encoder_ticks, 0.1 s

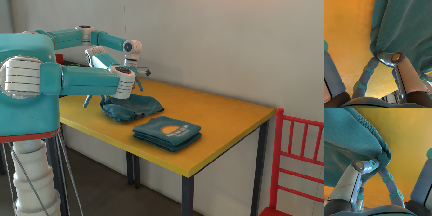R joints 83 -2 -66 88 -116 92 172, 329 158 61, 14 16 -98, -34 94 10, 2, tips 0 -6 123, 97 0 107, 0 9 122, -56 0 124. L joints 78 59 -74 98 -78 85 -10, 447 237 59, -20 -9 -98, 45 -89 -1, 0, tips 0 7 123, 94 0 109, 0 -7 121, -48 0 123. Torso joints 373. Base. Camera 124 -1201 534, 31 88 -36, 94 -33 -1
2990,2022,1294,3052,732,3100,4008,2,0,-6,123,97,0,107,0,9,122,-56,0,124,2933,2724,1205,3160,1160,3020,1930,0,0,7,123,94,0,109,0,-7,121,-48,0,123,373,0,0,2048

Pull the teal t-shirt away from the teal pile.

2979,2007,1281,3039,719,3080,4010,0,0,-3,121,97,0,108,0,5,119,-56,0,124,2913,2735,1199,3172,1147,3004,1923,0,0,3,122,96,0,107,0,-3,119,-48,0,123,373,0,0,2048
